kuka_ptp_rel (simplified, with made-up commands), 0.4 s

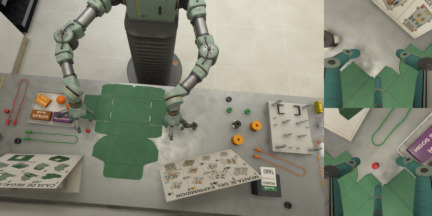R joints 92 34 -93 57 99 -80 -139, 735 -331 84, 43 -9 -90, -89 -17 -42, 85, tips 0 -50 147, 44 25 147, -44 25 147. L joints 94 19 -98 58 99 -83 -121, 736 171 83, 43 9 -90, 89 -18 42, 85, tips 0 51 147, 44 -25 147, -44 -25 147. Torso joints 330. Base. Camera 952 102 1149, -30 0 -95, -7 100 2

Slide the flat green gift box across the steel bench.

R: PTP_REL {A1 -3.77, A2 -0.41, A3 -0.82, A4 -1.08, A5 -3.13, A6 5.15, A7 -1.08}
R: GRIP(85.5)
L: PTP_REL {A1 -4.03, A2 -0.54, A3 -0.33, A4 -0.90, A5 -4.24, A6 3.95, A7 -0.12}
